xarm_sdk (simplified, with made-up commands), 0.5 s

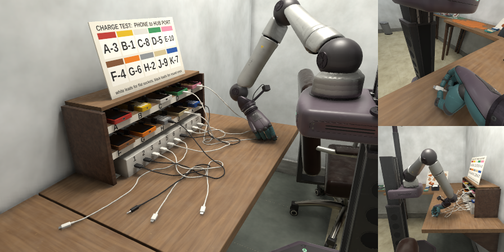R 246 -147 -3, -44 -24 -87, -48 88 0, 2, tips 18 34 106, 18 59 108, 7 43 74, -10 40 66, -22 39 59. Base. Camera 111 922 479, 40 -84 -37, -91 -41 -5
arm.set_servo_cartesian([246.2, -147.2, -3.4, -180.0, -29.9, -151.3])
arm.set_gripper_position(15)
arm.move_thumb(17.9, 34.2, 106.3)
arm.move_index(18.4, 58.6, 107.9)
arm.move_middle(6.6, 43.2, 73.8)
arm.move_ring(-9.9, 40.0, 65.7)
arm.move_little(-21.5, 39.1, 59.4)
base.move(0.0, 0.0, 0.0)

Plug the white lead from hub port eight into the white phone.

arm.set_servo_cartesian([246.0, -147.2, -4.8, -180.0, -30.0, -151.3])
arm.set_gripper_position(1)
arm.move_thumb(18.0, 40.4, 102.8)
arm.move_index(19.7, 51.0, 104.2)
arm.move_middle(6.6, 43.3, 69.1)
arm.move_ring(-9.9, 40.0, 61.1)
arm.move_little(-20.5, 39.1, 56.4)
